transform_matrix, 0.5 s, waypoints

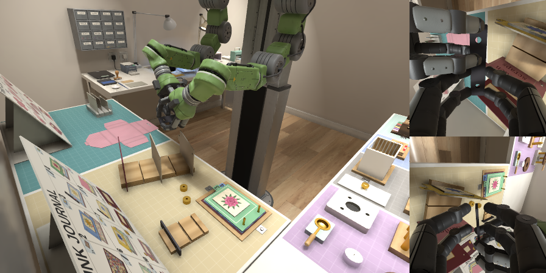R 481 65 190, 11 70 -70, -7 71 70, 18, tips 18 -17 146, 18 17 147, -18 17 146, -18 -17 146. L 540 78 194, 10 -71 -70, 7 70 -71, 17, tips 18 16 147, 18 -17 147, -18 -16 147, -18 17 146. Base. Camera 916 655 518, -60 -63 -49, -74 67 5
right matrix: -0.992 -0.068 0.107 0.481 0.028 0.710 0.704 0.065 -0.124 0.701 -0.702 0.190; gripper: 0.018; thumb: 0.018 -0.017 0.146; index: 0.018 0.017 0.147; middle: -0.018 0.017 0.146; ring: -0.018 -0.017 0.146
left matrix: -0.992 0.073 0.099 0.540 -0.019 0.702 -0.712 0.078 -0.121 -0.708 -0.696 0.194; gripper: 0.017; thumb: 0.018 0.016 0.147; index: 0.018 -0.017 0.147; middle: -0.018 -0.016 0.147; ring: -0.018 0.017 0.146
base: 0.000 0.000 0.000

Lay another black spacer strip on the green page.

right matrix: -0.990 -0.114 0.082 0.478 -0.027 0.728 0.685 0.043 -0.138 0.676 -0.724 0.212; index: 0.018 0.016 0.146
left matrix: -0.993 0.071 0.096 0.541 -0.017 0.714 -0.700 0.091 -0.118 -0.696 -0.708 0.186; gripper: 0.002; thumb: 0.018 0.007 0.144; index: 0.018 -0.005 0.143; middle: -0.018 -0.004 0.143; ring: -0.018 0.006 0.143
